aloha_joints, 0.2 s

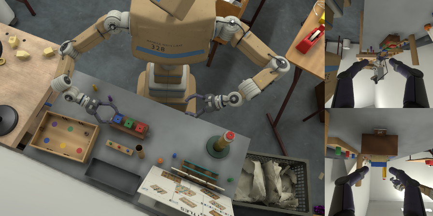R joints 29 58 -16 89 -68 28 -56, 434 -280 882, 31 86 -41, -94 34 0, 48, tips 0 -33 146, 0 32 147. L joints 85 52 -75 109 -47 28 -21, 394 98 981, -1 -86 -52, 100 -1 0, 48, tips 0 32 146, 0 -32 146. Torso joints 421. Base. Camera 845 -23 2100, -36 0 -93, -5 100 2
[1.478, 0.914, -1.307, 1.904, -0.815, 0.481, -0.364, 0.38, 0.000, 0.032, 0.146, 0.000, -0.032, 0.146, 0.514, 1.010, -0.287, 1.558, -1.185, 0.483, -0.975, 0.38, 0.000, -0.033, 0.146, 0.000, 0.032, 0.147, 0.421, 0.000, 0.000, 0.000]

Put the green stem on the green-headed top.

[1.478, 0.914, -1.307, 1.905, -0.815, 0.481, -0.364, 0.38, 0.000, 0.033, 0.146, 0.000, -0.032, 0.146, 0.517, 1.052, -0.274, 1.611, -1.174, 0.466, -1.022, 0.30, 0.000, -0.028, 0.146, 0.000, 0.027, 0.146, 0.421, 0.000, 0.000, 0.000]
